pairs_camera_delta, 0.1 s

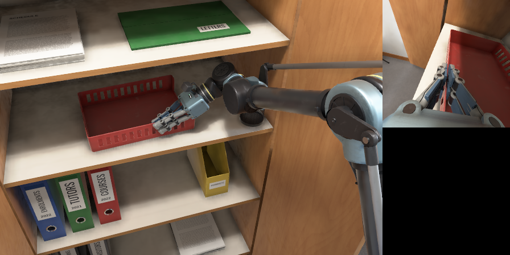R -95 -9 1171, -82 56 14, -31 -63 71, 5. Camera 1638, 0 -77 -64

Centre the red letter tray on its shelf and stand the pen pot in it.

position x=+3 y=-1 z=+2 rotation rx=-1.0 ry=+1.3 rz=+0.0 grip=-4
